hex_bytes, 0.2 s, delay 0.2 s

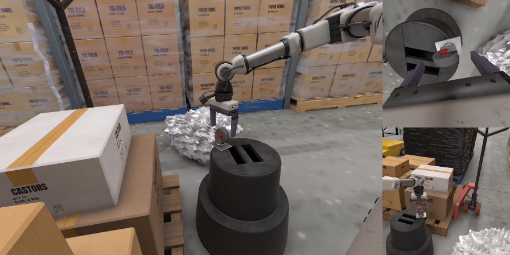R 110 313 644, -1 100 1, -53 -1 85, 110. Camera 798, -2 43 90, 100 6 0

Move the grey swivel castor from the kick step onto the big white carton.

8008018A680080080029E
